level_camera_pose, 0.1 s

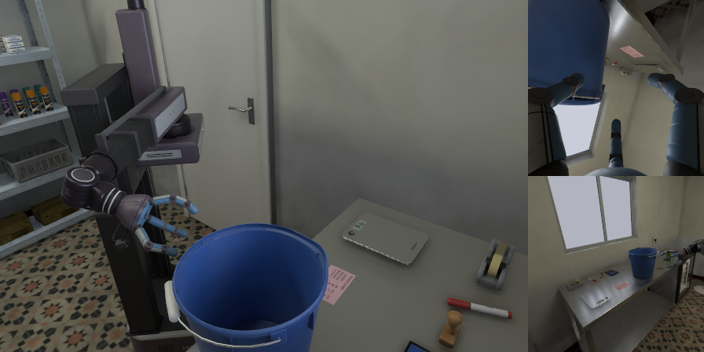R -209 500 677, 89 45 -10, 22 -22 95, 100, tips 0 -58 146, 50 29 147, -50 29 147. Camera 719, -2 47 88, 100 4 0
R448625419589545490522478595100t500500500i500500500m500500500

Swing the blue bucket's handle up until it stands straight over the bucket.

R440622403591541488522478595100t500499500i500500499m500500499
